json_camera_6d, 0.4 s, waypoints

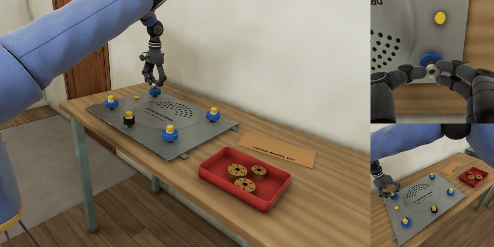R -152 -192 1273, -6 89 45, -66 -37 66, 15, tips 0 -21 158, 15 15 159, -15 17 161. Base. Camera 466, 6 -89 -45
{"arm": {"position": [-0.152, -0.192, 1.273], "rotation": [-0.752, 0.252, -0.609, -0.656, -0.373, 0.656], "gripper": 0.015, "thumb": [0.000, -0.021, 0.158], "index": [0.015, 0.015, 0.159], "middle": [-0.015, 0.017, 0.161]}, "base": [0.000, 0.000, 0.000]}

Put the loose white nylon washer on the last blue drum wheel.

{"arm": {"position": [-0.149, -0.192, 1.275], "rotation": [-0.748, 0.258, -0.612, -0.662, -0.370, 0.652], "gripper": 0.001, "thumb": [0.000, -0.016, 0.156], "index": [0.015, 0.011, 0.157], "middle": [-0.015, 0.011, 0.157]}, "base": [0.000, 0.000, 0.000]}
